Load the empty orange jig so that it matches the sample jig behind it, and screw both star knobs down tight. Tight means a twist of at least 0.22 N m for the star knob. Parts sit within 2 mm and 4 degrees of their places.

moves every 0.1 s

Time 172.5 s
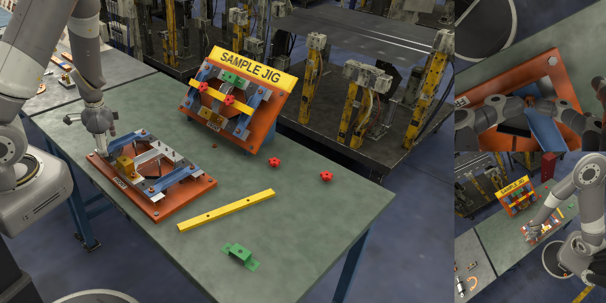C536 R396684501496600505473494596012t500481658i530595676m500516660r470595676e419532448

Rt500498500m500503500r500501500
Rt500496500m500504500
Rt500495500i500508496m500506500r500508496
Ri500516491m500504500r500517491
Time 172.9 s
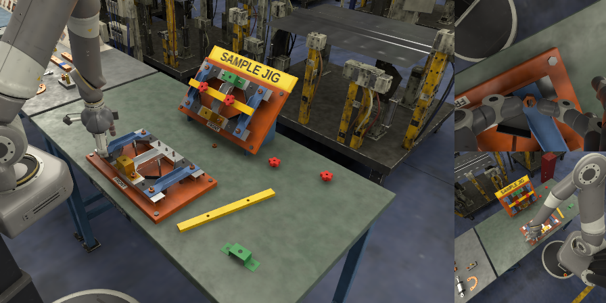C536 R396684501497600505473494596019t500478658i530597675m500520660r470598675e419531448

Ri500517490r500517490
Ri500516490r500515490
Ri500512491r500511491
R500498500i500510492r500509492
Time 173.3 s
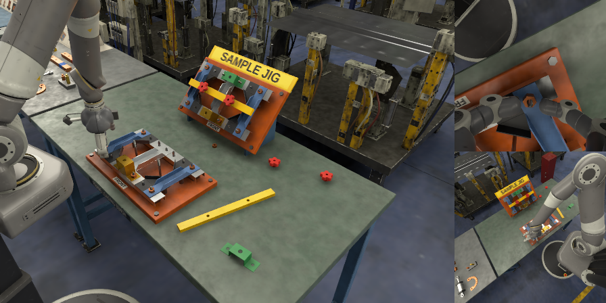C536 R396684501497600505473494596023t500475658i530617663m500522660r470619662e419531448

R500490500i500507494
R500481500t500497500m500504500r500508493
R500481499499500499500
R500487500497500498500r500505496
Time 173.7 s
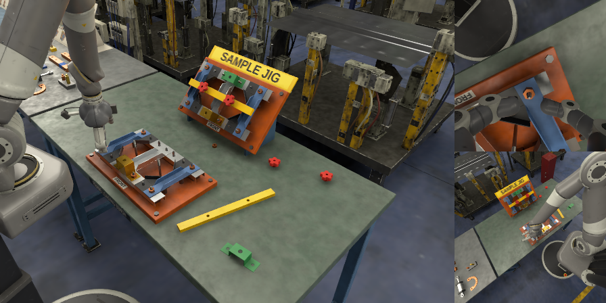C536 R396677501497600505473494596028t500474658i530624657m500525660r470623658e417528443

R500495501496500498500
R500500501496500498500
R500501500
Rr500501499
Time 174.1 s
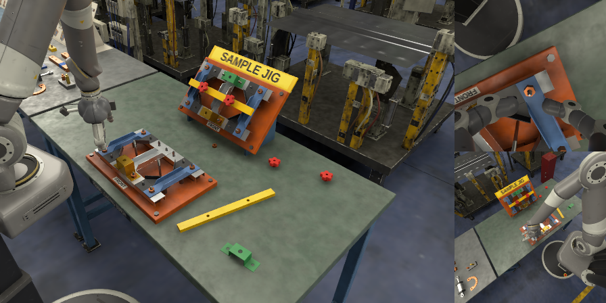C536 R396676501500600500473500596030t500473658i530624657m500526661r470624658e416528445

hold
hold
B499500501
B491500505
B477500514
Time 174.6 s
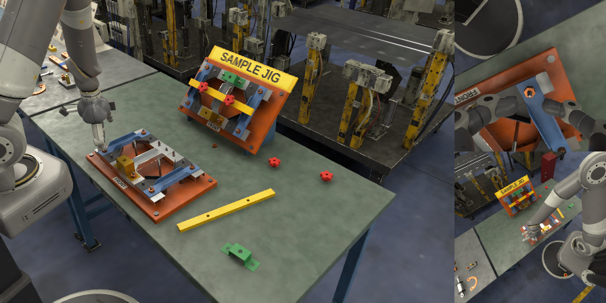C536 R395677500500600500472500596030t500472658i530624657m500526661r470625657e415528444

B463499523
B452499529
B446499531
R500500500 B447498532
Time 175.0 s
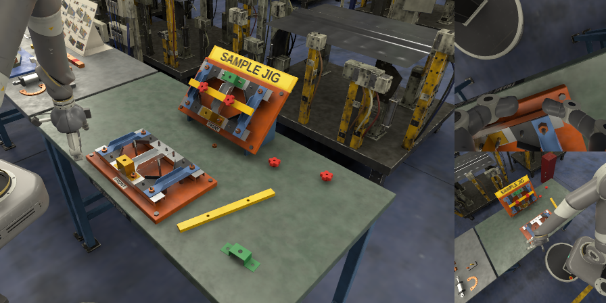C536 R377676485500600500465500594030t500472658i530624657m500526661r470625657e402528430

B454499529
R500500501 B464499520
B479500512
hold
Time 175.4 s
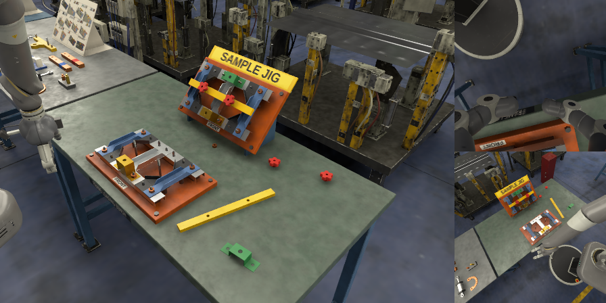C536 R363676471500600501459499591030t500472658i530624657m500526661r470625657e392528419

hold
hold
hold
hold
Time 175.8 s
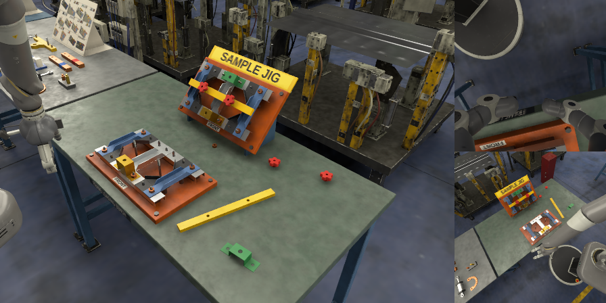C536 R363676471500600501459500591030t500472658i530624657m500526661r470625657e392528419

hold
R508495504501499499500
R518490507502498498500
R532489513503497497500
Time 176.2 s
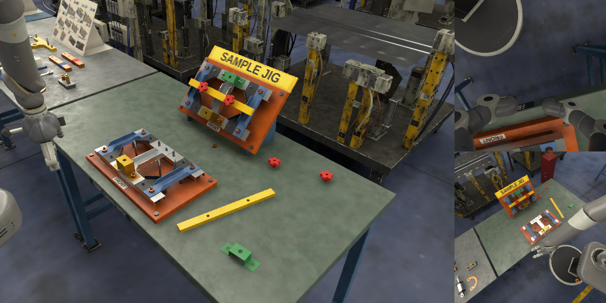C536 R367674473502600502457499590030t500472658i530624657m500526661r470625657e392527417

R545491518504496495500
R553493522504495494500
R554494523505495494500
R556496523506495494500
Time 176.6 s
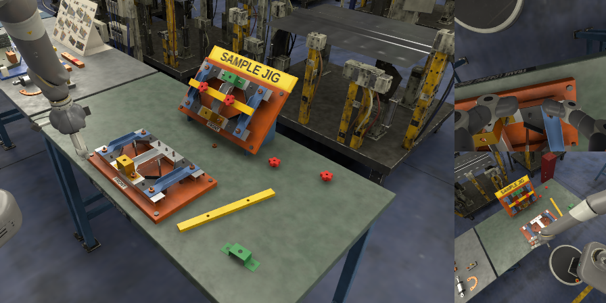C536 R389671483508599509451496587030t500472658i530624657m500526661r470625657e396528413

R556497523506495494500e515507496
R556497523506494494500e517509498
R557498523506494494500e517509499
R556500523507495494500e518511501
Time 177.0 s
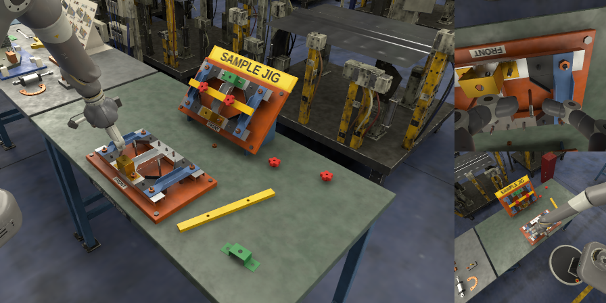C536 R414670494515597518443493582030t500472658i530624657m500526661r470625657e404532412

R556502523507495494500e519514501
R556504523507494494500e521517501
R557506522507494494500
R557508522507494494500
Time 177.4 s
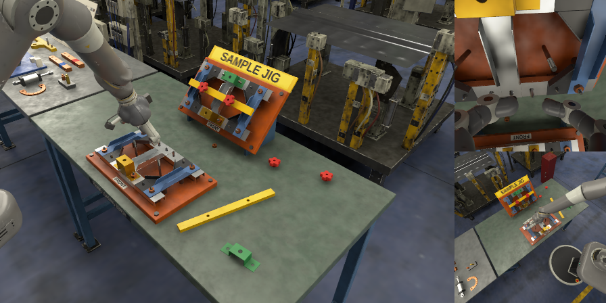C536 R438671504520594529435491576030t500472658i530624657m500526661r470625657e415539413

R556510522507494495500
R555512521508494495500
R556515520508494495500
R555519520508495495500
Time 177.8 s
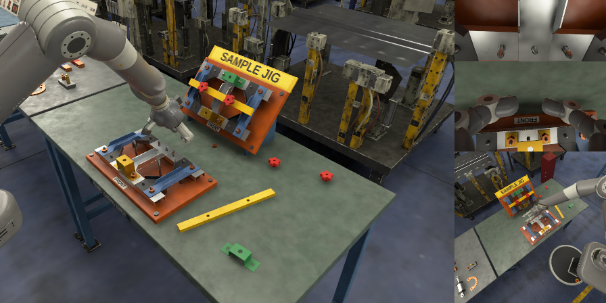C536 R463677514523589540428488568030t500472658i530624657m500526661r470625657e427552413

R553522520508496495500
R549527519508496495500e526544502
R542529518507497496500
R529528515505498497500
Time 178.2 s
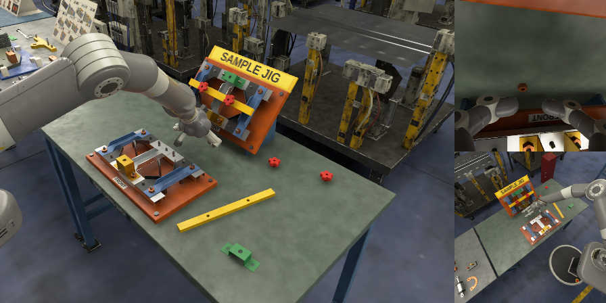C536 R484688523525583550424486563030t500472658i530624657m500526661r470625657e439572414

R515522512
R504512508
hold
hold
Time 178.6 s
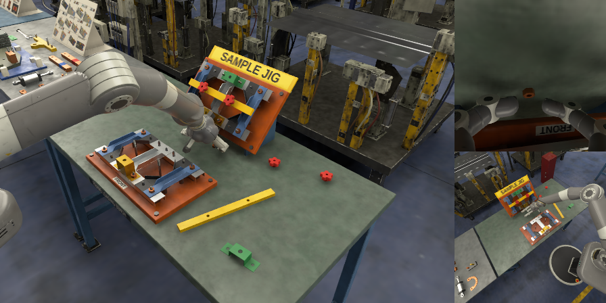C536 R488694526526582552423485562030t500472658i530624657m500526661r470625657e441579416

hold
hold
R500500500
R501502502501500500500
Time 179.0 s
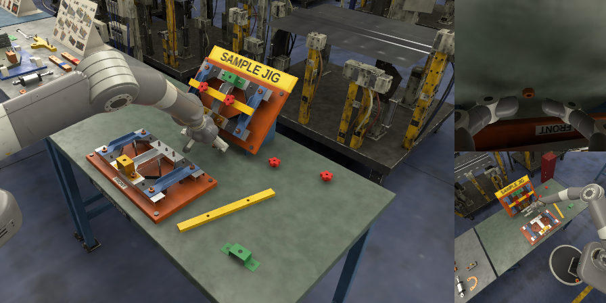C536 R488694526526581552423486562030t500472658i530624657m500526661r470625657e440579416

R501506504
R501509506
R502508506
R502506504
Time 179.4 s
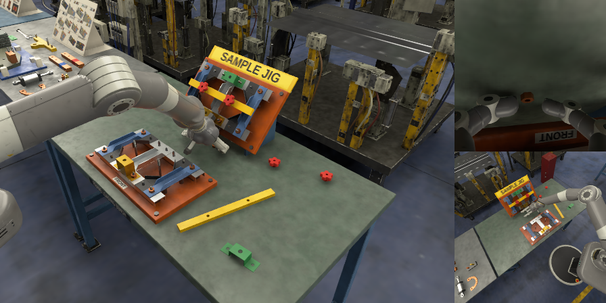C536 R489697528526581552423485562030t500472658i530624657m500526661r470625657e441583418

R502504502
R501502501
R500502501
R500502501t500503501m500495500
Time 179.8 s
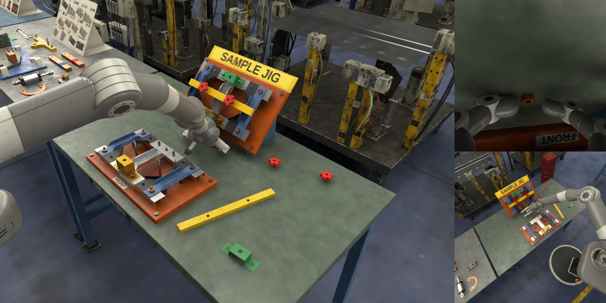C536 R490698529526581552423485562030t500473657i530624657m500526661r470625657e441584419

Rt500504501
Rm500494500
Rt500503500m500494499
Rt500503500m500494499
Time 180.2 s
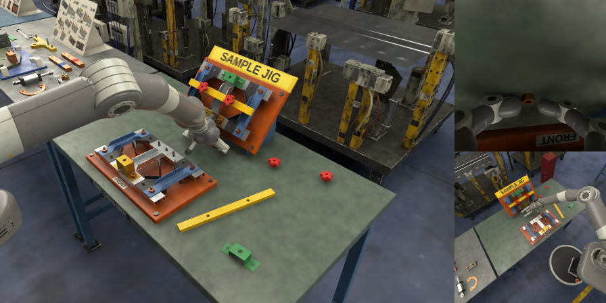C536 R490698529526581552423485562019t500477658i530624657m500519660r470625657e441584419

Rm500495500
Rt500503500m500495500
Rt500503500m500495500
Rt500499500m500499499
Rt500502499i500498502m500495497r500497503
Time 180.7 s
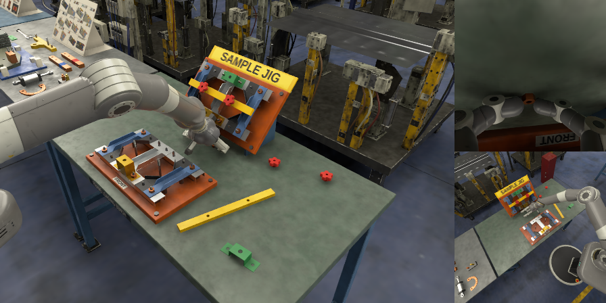C536 R490698529526581552423485562012t500479658i530624657m500515661r470625657e441584419

Ri500495504r500495505
Rt500503499i500494505m500494497r500494505
Rt500504499i500493506m500493497r500495504
R500497500t500504498i500493505r500495504
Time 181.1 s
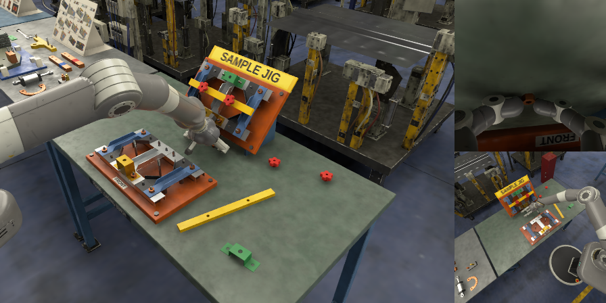C536 R490698529526581552423485562012t500479657i530618662m500514660r470619662e441584419

R499493499t500505498i500492506m500492496r500493505
R498487498t500506498i500492505m500491496r500492506
R494485496t500505498i500492505m500493497r500492505
R485485492t500504498i500492505m500494497r500492505
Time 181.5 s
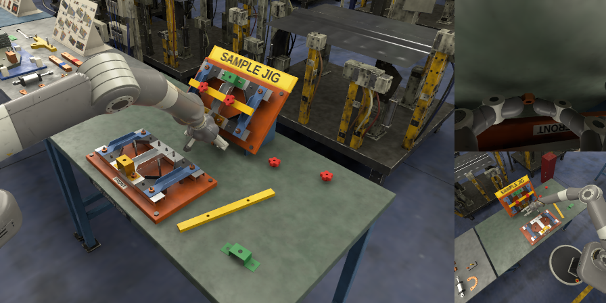C536 R488693528526581553423485562012t500479658i530608669m500514661r470610668e440579418

R478486490i500492505r500494504
R478484494499502500500i500492504r500493504e485471505
R480482500499504501500i500494503e482473510
R480484504499506501500t500505498i500496502m500492496e476473517
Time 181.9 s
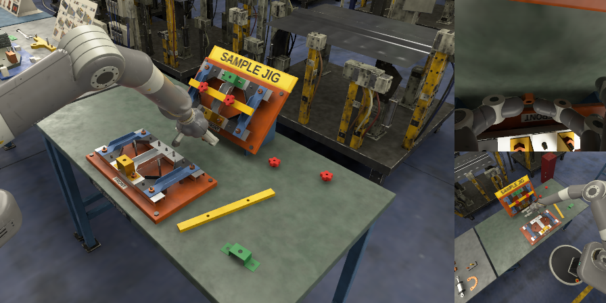C536 R480686525527581552425485564012t500479658i530599674m500514661r470602673e433566420

R479487505499508500500t500505497i500497502m500491495r500496502e472475522
R481492505499508500500t500506497i500497501m500490495r500496502e475482522
R487497505499506500500t500507496m500489494e480489518
R494500502499503500500m500488494r500497501
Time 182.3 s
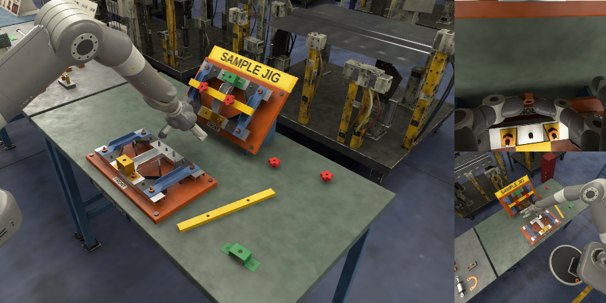C536 R472682527532582548432485572012t500479658i530595676m500514661r470598675e422558428

Rm500489494
R500499500t500505497i500499501m500493496r500497501
Rt500504498i500501500m500494497r500499500
R499499500500501500500r500501500
